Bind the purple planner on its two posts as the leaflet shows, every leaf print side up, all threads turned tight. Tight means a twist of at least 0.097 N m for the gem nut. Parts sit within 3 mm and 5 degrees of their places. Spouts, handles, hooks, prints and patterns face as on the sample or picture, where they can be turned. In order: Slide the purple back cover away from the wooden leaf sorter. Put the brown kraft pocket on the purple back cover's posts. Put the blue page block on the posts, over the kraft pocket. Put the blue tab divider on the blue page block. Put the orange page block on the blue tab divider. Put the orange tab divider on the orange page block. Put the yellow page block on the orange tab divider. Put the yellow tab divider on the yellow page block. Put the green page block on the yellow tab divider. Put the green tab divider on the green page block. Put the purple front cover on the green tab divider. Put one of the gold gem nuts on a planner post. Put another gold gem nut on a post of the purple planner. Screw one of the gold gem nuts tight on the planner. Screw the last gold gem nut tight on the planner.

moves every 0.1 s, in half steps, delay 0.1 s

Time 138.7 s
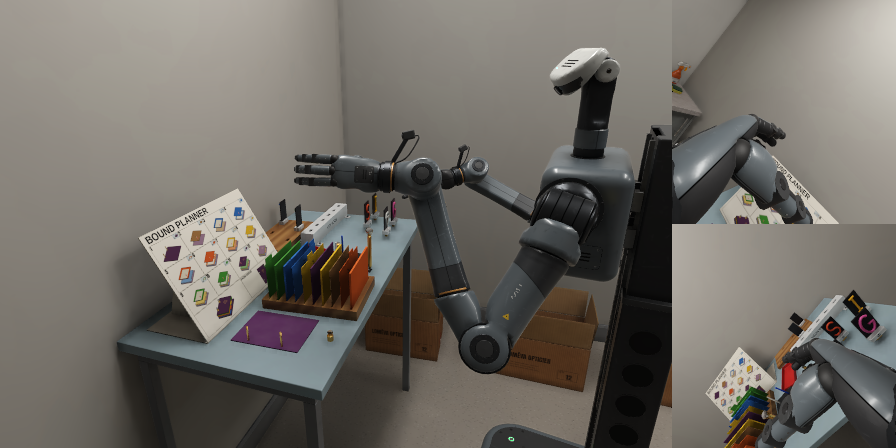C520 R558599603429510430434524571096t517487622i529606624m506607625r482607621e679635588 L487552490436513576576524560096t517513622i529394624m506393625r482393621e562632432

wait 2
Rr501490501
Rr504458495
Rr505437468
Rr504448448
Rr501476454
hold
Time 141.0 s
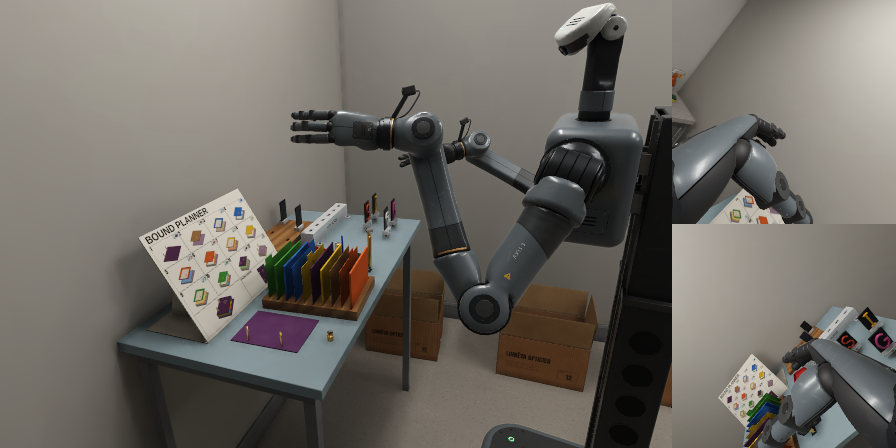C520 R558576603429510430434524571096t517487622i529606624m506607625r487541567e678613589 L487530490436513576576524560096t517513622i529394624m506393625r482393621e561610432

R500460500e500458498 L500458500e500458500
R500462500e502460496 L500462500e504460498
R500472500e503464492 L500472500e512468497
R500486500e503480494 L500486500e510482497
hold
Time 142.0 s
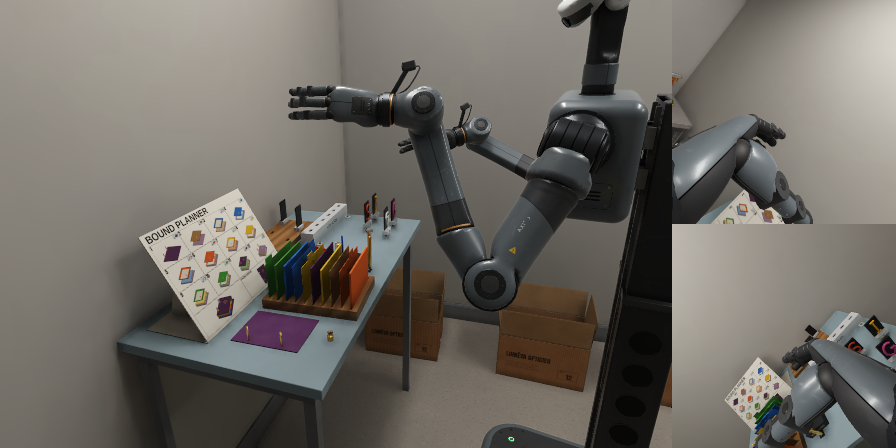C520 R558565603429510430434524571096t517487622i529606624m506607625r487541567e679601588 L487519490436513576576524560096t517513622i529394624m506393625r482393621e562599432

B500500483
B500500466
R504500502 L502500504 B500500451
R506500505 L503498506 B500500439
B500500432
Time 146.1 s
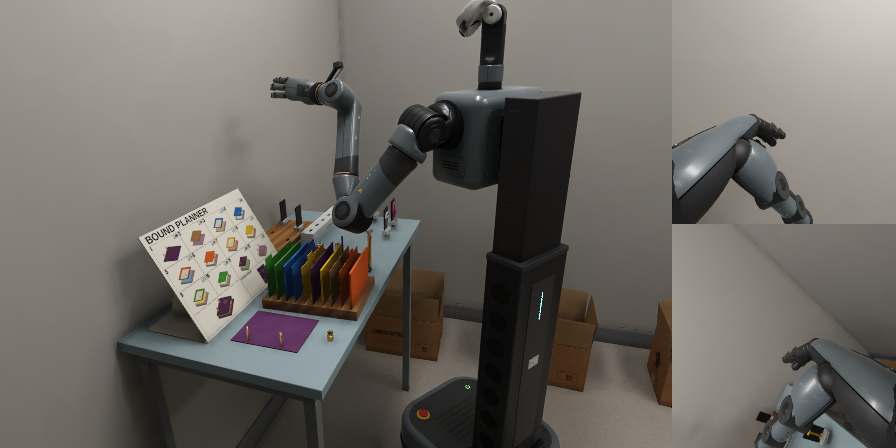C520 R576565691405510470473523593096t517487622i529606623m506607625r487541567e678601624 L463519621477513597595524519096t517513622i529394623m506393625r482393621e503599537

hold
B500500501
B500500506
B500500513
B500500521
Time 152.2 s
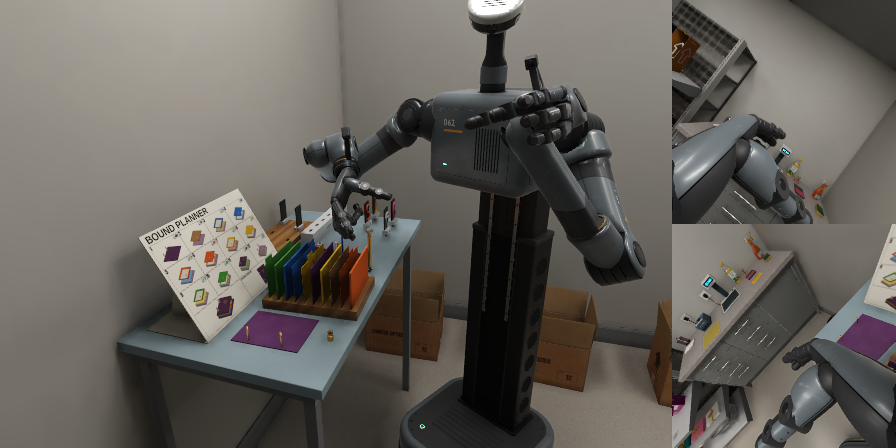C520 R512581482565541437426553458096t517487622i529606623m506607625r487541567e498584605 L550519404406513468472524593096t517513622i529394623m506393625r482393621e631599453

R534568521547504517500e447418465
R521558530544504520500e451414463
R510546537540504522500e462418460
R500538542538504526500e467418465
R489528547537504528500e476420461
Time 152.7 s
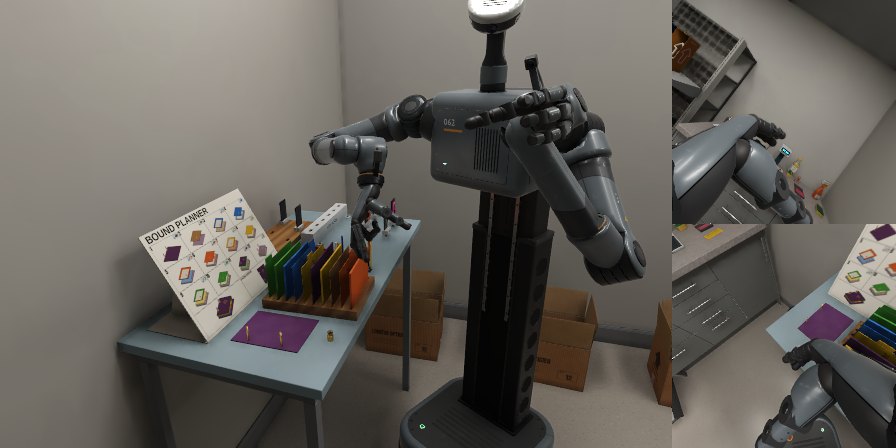C520 R520599489554573458417553484096t517487622i529606623m506607625r487541567e485562596 L550519404406513468472524593096t517513622i529394623m506393625r482393621e631599453

R477518550535506528500e481418468
R467512553533508527500e486416475
R458504554529510529500e494424479
R454496554527514529500e498426482
R452490554525516529500e502432484
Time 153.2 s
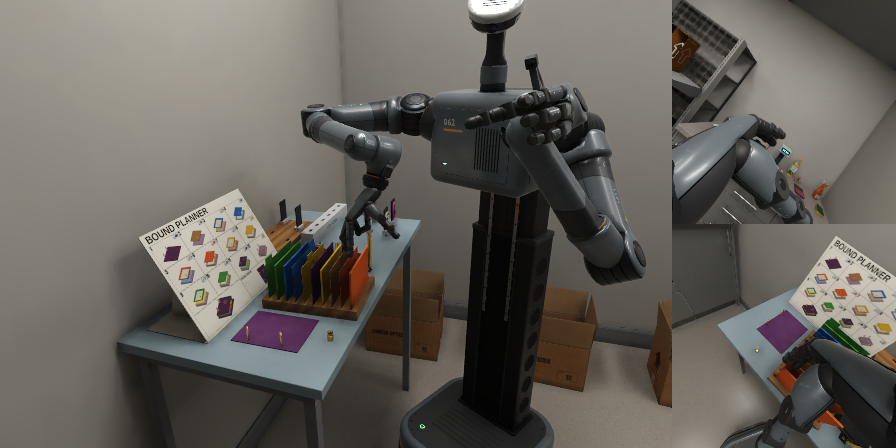C520 R512604503530593480405531504096t517487622i529606623m506607625r487541567e481540589 L550519404406513468472524593096t517513622i529394623m506393625r482393621e631599453

R451486551521516528500e505438490
R453482548518516526500e506444497
R458480542516516522500e509448493
R462478538514514519500e508456497
R467480533510512517500e508468501
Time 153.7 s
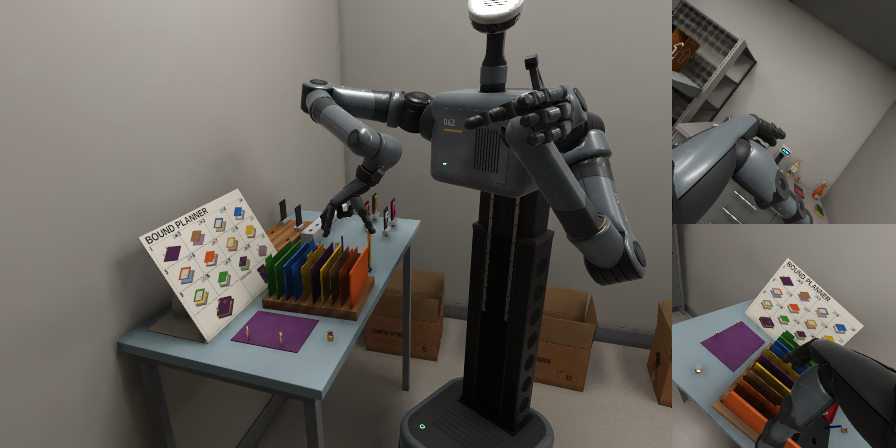C520 R498601517505600495403506523096t517487622i529606623m506607625r487541567e482524587 L550519404406513468472524593096t517513622i529394623m506393625r482393621e631599453

R475482528509510515500e506472503
R482486522507508513500e506476497
R486490515503506508500e506484497
hold
R498498502502500500500
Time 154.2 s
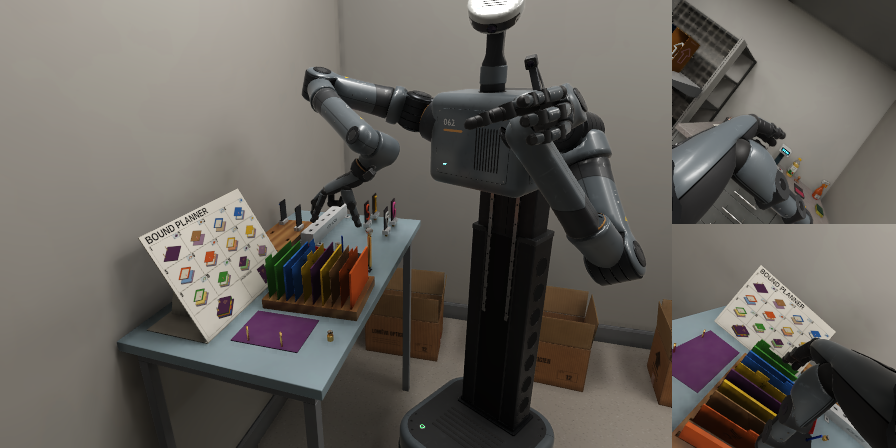C520 R491596524492600502406492532096t517487622i529606623m506607625r487541567e484516588 L550519404406513468472524593096t517513622i529394623m506393625r482393621e631599453

R500500500502500500500
R500500500
hold
Rt500504501i500497501m500496500 L498504502t500497501i500503501m500504500r500504500
R502506500t500509502i499491501m500491500 L492512503498502496500t500491502i499509501m500509500r501510500
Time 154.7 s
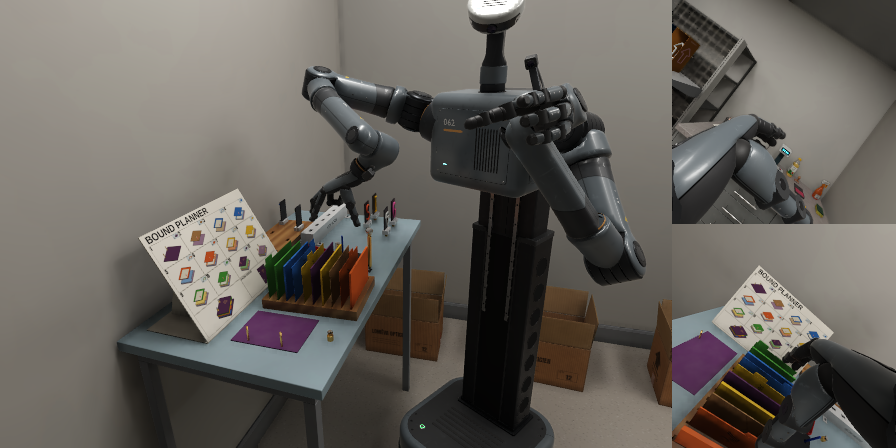C520 R491596525492600503406491532096t517487622i529606623m506607625r487541567e484516587 L550519404406513468472524593096t517513622i529394623m506393625r482393621e631599453

R502512500t500511501i499489501m500488500 L481528506495506493500t500489501i499511501m500512500r501512500
R500514500t500512501i499488500m500488500 L465548509489512489500t500489501i499512500m500512500r501512500
R500514500t500512500i499489500m500488500 L452566513486516482500t500489500i499511500m500512500r501512500
R500512500t500512500i499489500m500488500 L446578517484516480500t500489500i499512500m500512500r501512500e538510524
R500508500t500512500i499488500m500488500 L442584518484518478500t500489500i499512500m500512500r501512500e536506520
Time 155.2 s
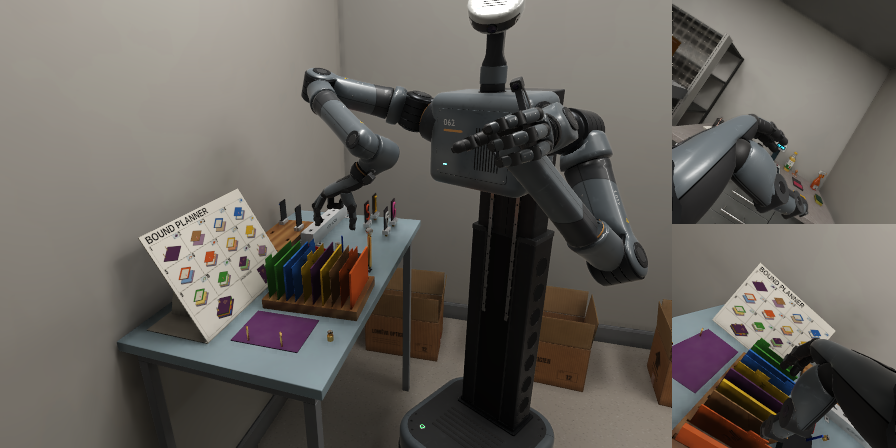C520 R491599525492600503406491532075t517501624i528592625m506593625r487541567e483518586 L544527406405518473480531593076t517500624i528408625m506407625r483408621e635602457

Rt500512500i499489500m500488500 L440586518484518478500t500489500i499511500m500512500r501512500e529502515
R500502500t500510500i499488500m500488500 L440584518484518480500t500490500i499512500m500512500r501512500
Rt500509500i499488500m500488500 L440586518484520478500t500491500i499511500m500512500r501511500
Rt500509500i499487500m500488500 L440584518484520478500t500491500i499506500m500505500r500505500
Rt500510500i499487500m500488500 L440584516484518478500t500498500m500501500r500503500
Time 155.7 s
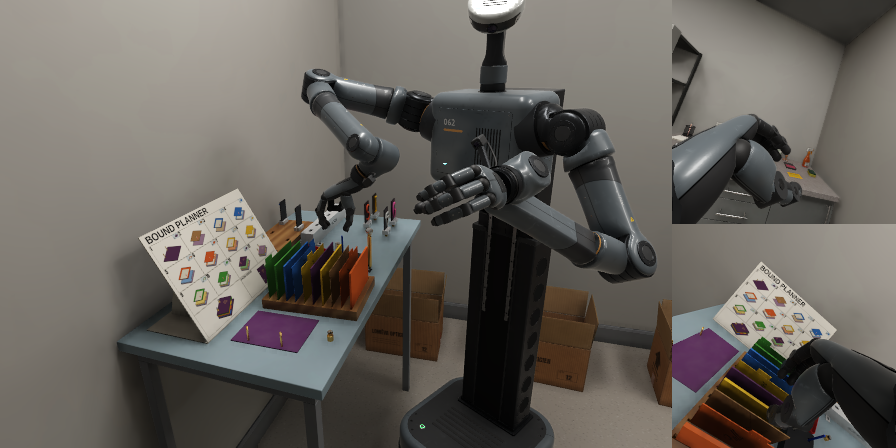C520 R491600525492600503406491532037t517519624i526572625m506572625r487541567e483518586 L526553412407535486505549587038t517483624i526428625m506428625r485428621e642602461

Rt500510500i499494500m500495500 L440584518482518478500t501488498i499508498m500504499e497492486
Rt500510500i500495500m500494500 L440584518482518478500t500498500i500501500m500502500e492490481
Rt500506498i500495498m500496498 L440582516484518478500t500494499i500503500m500502500r500501500e484490480
Rt500500499i500498500m500499500 L438584518484520478500t499501501i500497501e478490480
Rt500502500i500498500m500499500 L438582518484520480500e472490477
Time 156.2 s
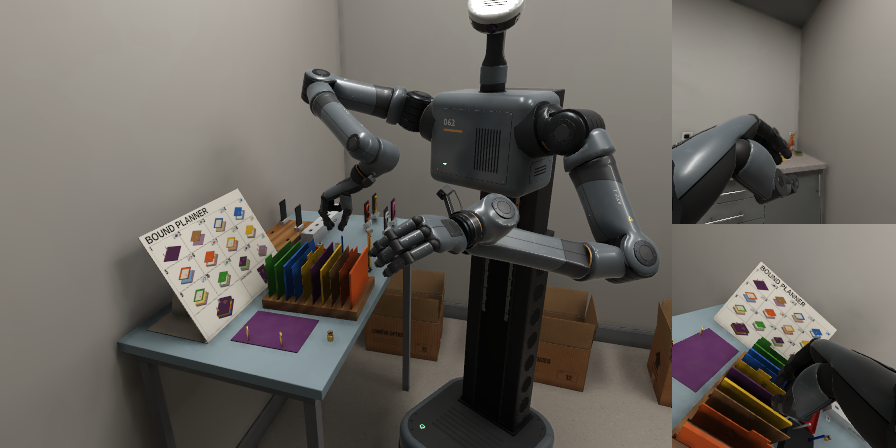C520 R491600525492600503406491532010t517533624i525559625m506560624r487541567e483518586 L510576417414551494530559575025t517474623i525434625m506432624r485431621e640601457

Rt501514496i499494498m500494498r500500498 L440582518484518478500
Rt500499501i500501500m500499500r500499500 L440582518484518478500
Rt500499500i500501500 L438582520484518478500
Rt499495502i500504501r500500501 L438582520484518478500
L438584520484518478500
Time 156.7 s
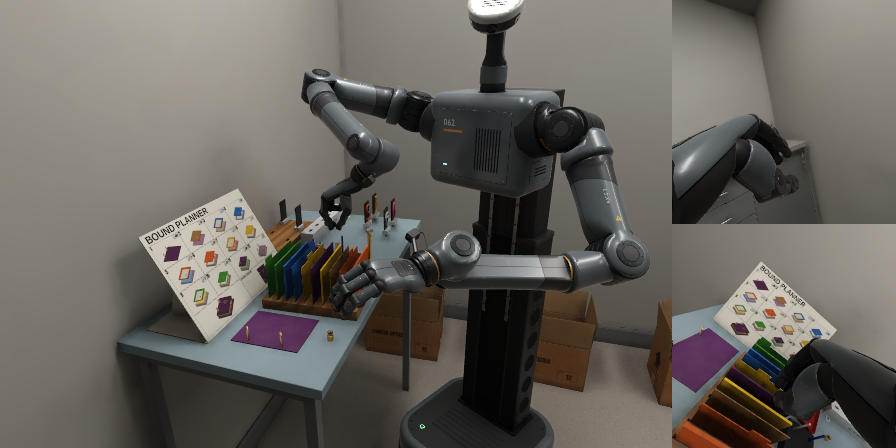C520 R491600525491600503406491532005t517536623i524557624m506558624r487540566e483518586 L494599422426567498554561558026t517474624i525432625m506432625r486432621e630598452

L438584520484518478500
L438584520482518478500
L438580520484518480500
L440578520484518480500
L448570517486516481500
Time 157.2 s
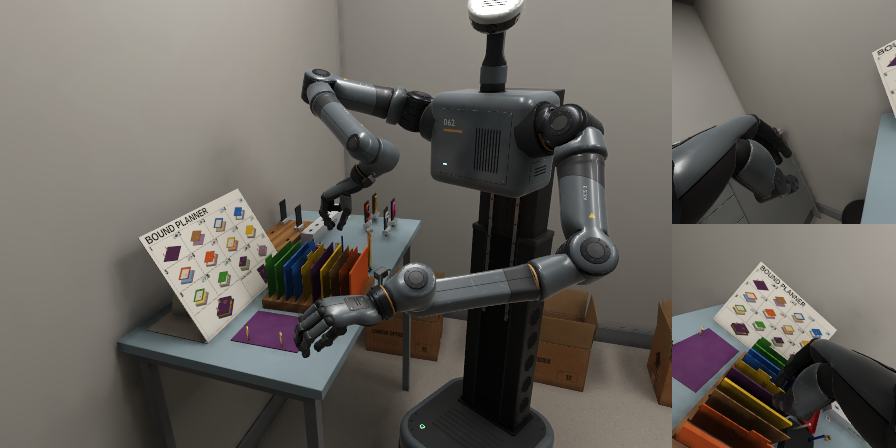C520 R491600525491600503406491532007t517535624i525559624m506559624r487540567e483518586 L477623428440580498574556538026t517474624i525432625m506432625r486432621e613595450

L460556514489512485500
L475538510495506491500
L492522503496502496500
L500508500
L502504500
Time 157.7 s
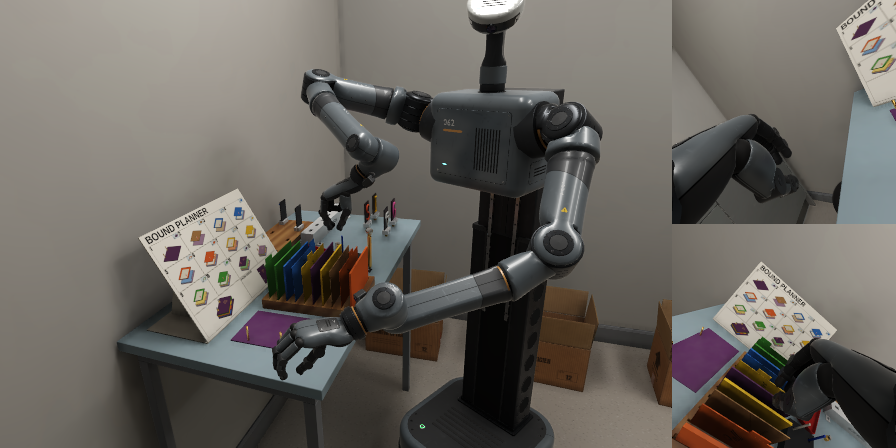C520 R491600525492600503406491532007t517535624i525559624m506559624r487540567e483518586 L468637431449586495583550525026t517474624i525432625m506432625r486432621e600592451

hold
hold
R489504491500496500500 L498500502
R474508477500494498500
R456514459498488496500
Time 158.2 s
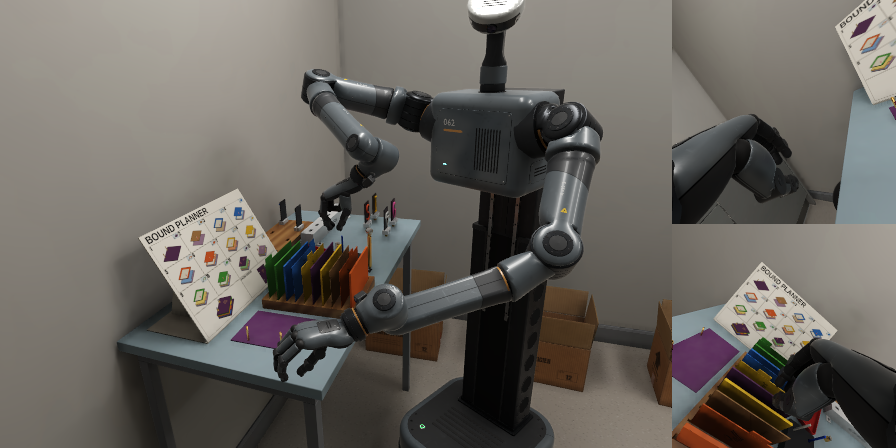C520 R490600524491600503405491531007t517535624i525559624m506559624r487540567e483518586 L468637431449586495583550525026t517474624i525432625m506432625r486432621e600593452

R437520444498484496500
R428526437498482496500
R428532437498482496500
R435546443498484496500
R443562450498484496500
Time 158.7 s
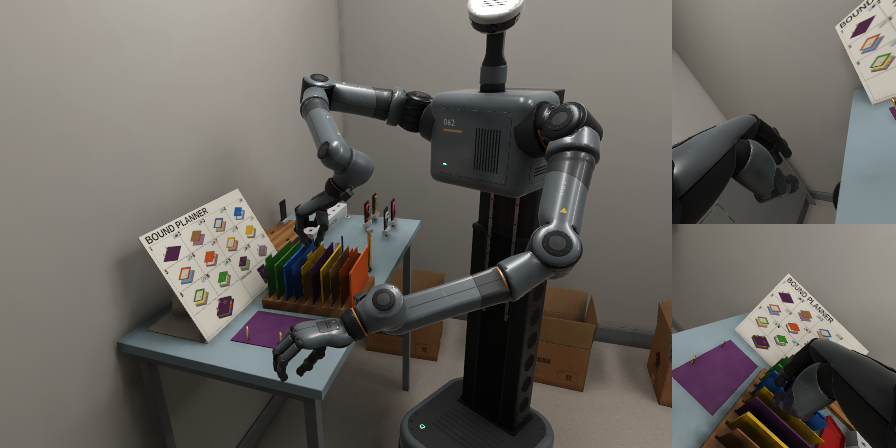C520 R474607510495600502402495518007t517535624i525559624m506559624r487540567e482522582 L468637431449586495583550525026t517474624i525432625m506432625r486432621e599593452

R450576457498486498500
R454584459498488498500
R458588460496488498500
R460588462496490498500
R463584468498490498500
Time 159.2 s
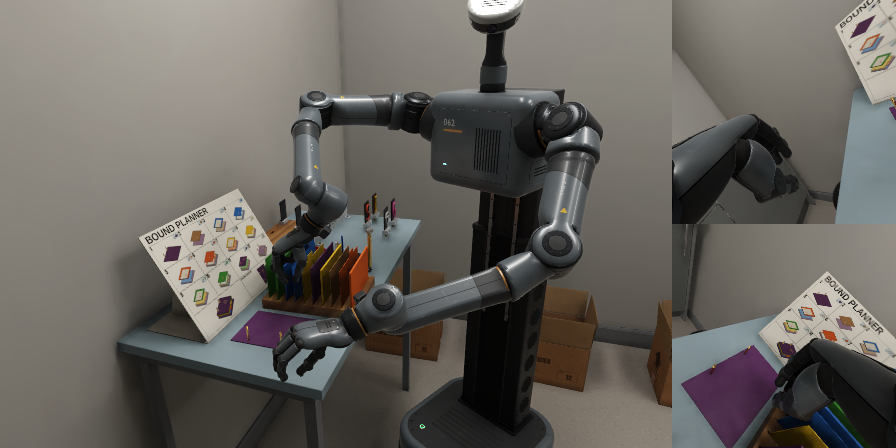C520 R461627498499600501400499506007t517535624i525559624m506559624r487540567e481534572 L468637431449586495583550525026t517474624i525432625m506432625r486432621e599593452

R471580473498492498500
R483572484
R493562493498498502500
R498546498
R500534500
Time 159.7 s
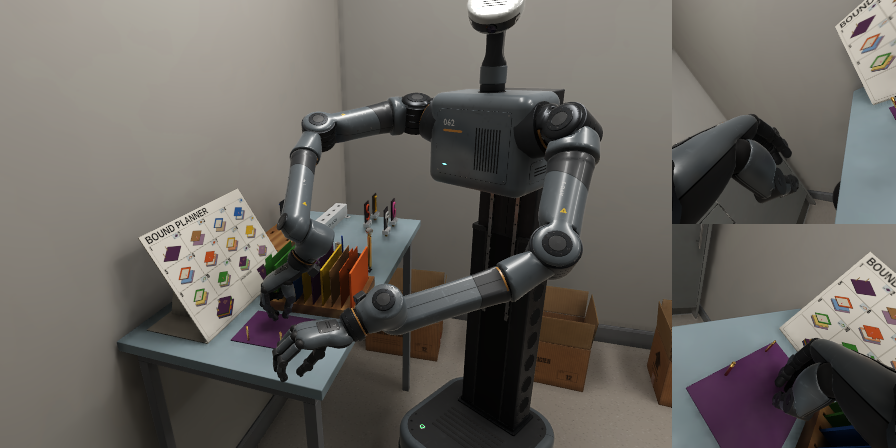C520 R454647492500600500400500500007t517535624i525559624m506559624r487540567e483547564 L468637431449586495583550525026t517474624i525432625m506432625r486432621e599593452

R500522500
R502516500
R500510500
R500512500t501500500
L498502498
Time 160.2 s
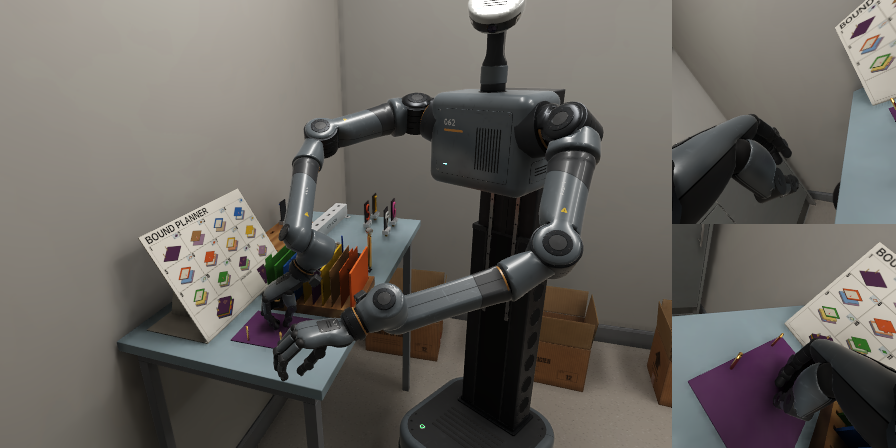C520 R454652492500600500400500500007t516535623i525559624m506559624r487540567e484550562 L468637431449586495583550525026t517474624i525432625m506432625r486432621e599593452

R500512500
Rt502499500
L498502498
Rt503499501
R500510498t502499501
R500508496t502504499i500498499m500498499r500500499
R497506488t502508498i500496499m500495499r500500497
R494506477t502508498
R493504471t501497501i500502501m500502501r500500501
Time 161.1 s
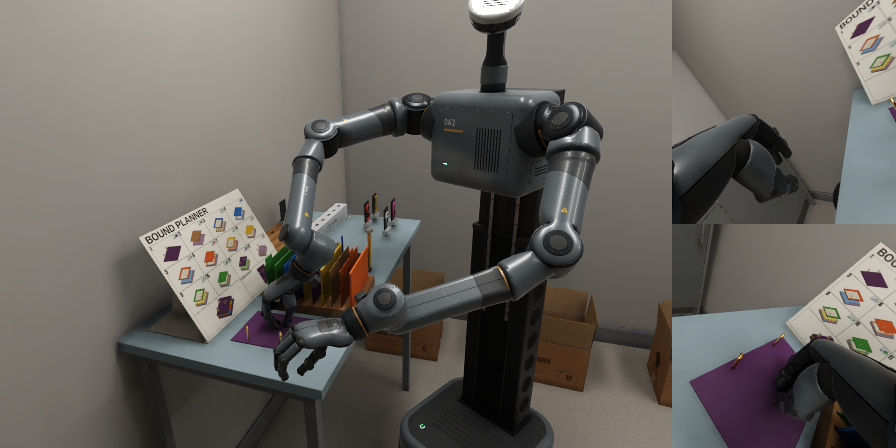C520 R454652491500600500400500500003t516538622i524557624m506557624r487540565e484551561 L468637431449586495583550525026t517474624i525432625m506432625r486432621e600593452

R493504471t501493502
R493504471t501492503i500505502
R493504473t502493502i500505501 L498500502
R493506471
R491506469
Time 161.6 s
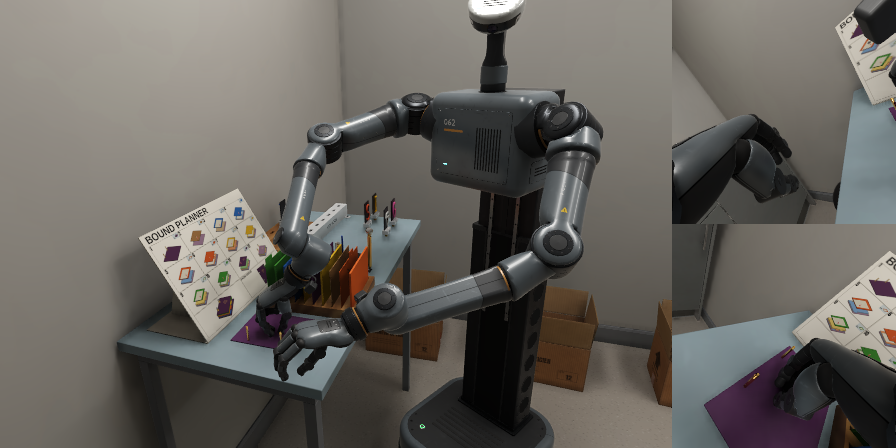C520 R452652483500600500400500500007t515535624i525559625m506559625r487540566e486553556 L468637431449586495583550525026t517474624i525432625m506432625r486432621e599593452

R493506467i500499500
R493506467t503500500i500498500 L500502496
R493506467
R493506467t504501500
R493506469t503502500
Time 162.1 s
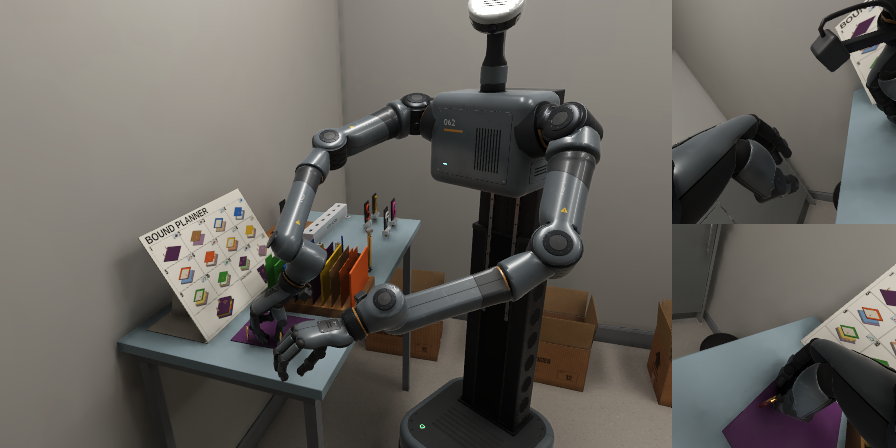C520 R449652475500600500400500500011t516532624i525559625m506559625r487540566e490556549 L468637431449586495583550525026t517474624i525432625m506432625r486432621e600593452

R493506473t503503500 L498502502
R496504481
R497500488t503503500
R499484494t502503500 L498500498
R500466498
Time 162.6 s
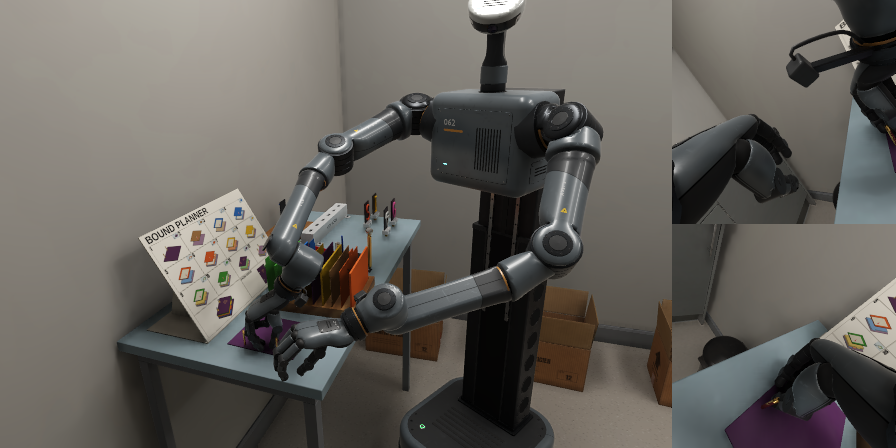C520 R448652470500600500400500500008t518534624i525559625m506559625r487540566e494559544 L468637431449586495583550525026t517474624i525432625m506432625r486432621e599593452

R505442509t499501499
R514426518500502500500
R527418533500506502500t498499500
R539420548502510502500
R547420557502510502500t499499500
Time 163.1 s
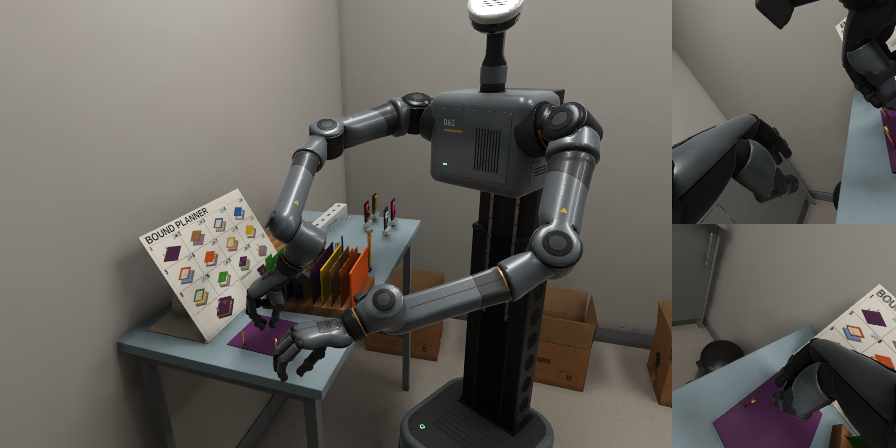C520 R451636473499600499400499502006t518536623i525559625m506559625r487540566e487547551 L468637431449586495583550525026t517474624i525432625m506432625r486432621e599593452

R550422559502510502500
R550422561502510502500
R550426561502512500500
R554440566502512500500
R559462570502512502500
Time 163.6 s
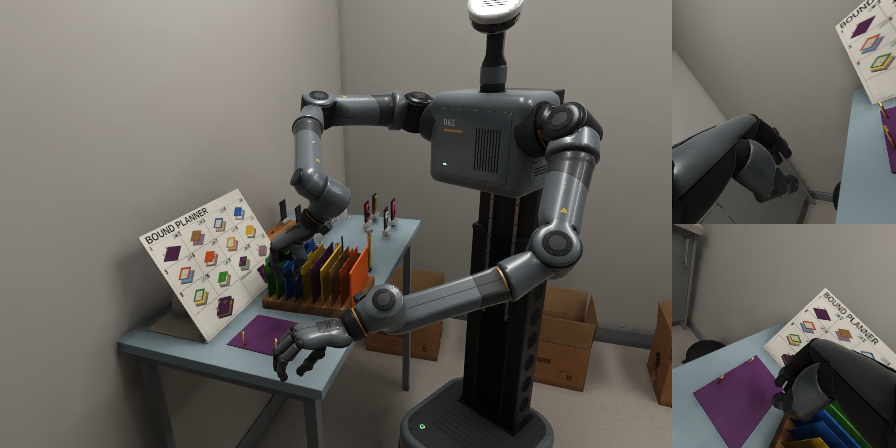C520 R464615489496600499401496511007t517535623i525559625m506559625r487540566e482530566 L468637431449586495583550525026t517474624i525432625m506432625r486432621e599593452

R567486577502514504500
R570504583502516504500
R570512583502514502500 L502500500
R570514581502514502500e500496516
R561514570502514502500e499500510
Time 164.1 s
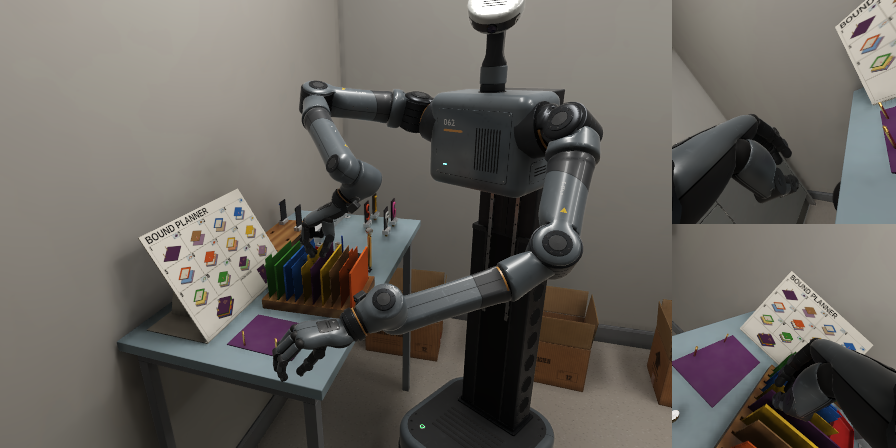C520 R481612509493600500403493523007t517535623i525559625m506559625r487540566e481526577 L468637431449586495583550525026t517474624i525432625m506432625r486432621e599593452

R549512555502510502500
R529512533502506500500
R511512513
R502508502
R500506502 L498500500
